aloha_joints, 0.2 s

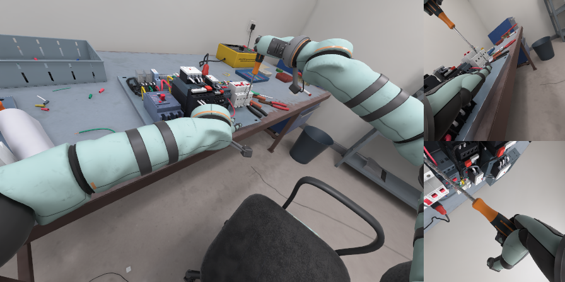R joints 103 101 -56 97 62 -22 -37, 752 -410 261, 90 -45 0, 45 90 -1, 2, tips -2 16 102, 16 31 57, 6 30 51. L joints 120 5 -67 60 64 -59 72, 622 -301 7, 10 -32 -94, -76 58 -28, 25, tips 47 -87 63, 22 -121 81, 3 -129 86. Torso joints 12. Base. Head -28 15. Camera 346 -46 316, 61 -45 -65, -41 -88 24
[2.098, 0.085, -1.172, 1.053, 1.123, -1.032, 1.250, 0.31, 0.047, -0.087, 0.063, 0.022, -0.121, 0.081, 0.003, -0.129, 0.086, 1.803, 1.770, -0.974, 1.698, 1.075, -0.392, -0.647, 0.02, -0.002, 0.016, 0.102, 0.016, 0.031, 0.057, 0.006, 0.030, 0.051, 0.012, 0.000, 0.000, 0.000, -0.490, 0.262]

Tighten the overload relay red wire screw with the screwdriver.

[2.098, 0.086, -1.172, 1.054, 1.123, -1.033, 1.251, 0.31, 0.047, -0.087, 0.063, 0.022, -0.120, 0.081, 0.003, -0.129, 0.086, 1.889, 1.777, -1.083, 1.642, 1.701, -0.258, -1.323, 0.05, -0.002, 0.016, 0.102, 0.016, 0.032, 0.056, 0.006, 0.034, 0.049, 0.012, 0.000, 0.000, 0.000, -0.489, 0.264]
